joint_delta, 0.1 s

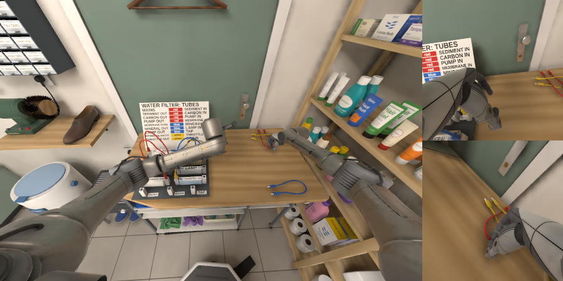R joints 51 40 -54 53 71 -39 -6, 808 -354 853, 0 0 -100, 92 38 0, 0, tips 19 44 122, 19 60 123, 7 47 75, -11 44 66. L joints 50 21 -56 97 16 -80 102, 707 -33 1012, 15 -41 -90, -93 -36 1, 19, tips 16 -26 122, 18 -76 123, 7 -47 80, -11 -43 71. Torso joints 831. Base. Head 3 43. Camera 140 3 1535, 72 5 -69, 6 -100 0

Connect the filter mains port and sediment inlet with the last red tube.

R500500500499500500499501t504528484i506475483m500500497r500500497 L500500500500500500500499t500500500i500500500m500500500r500500500
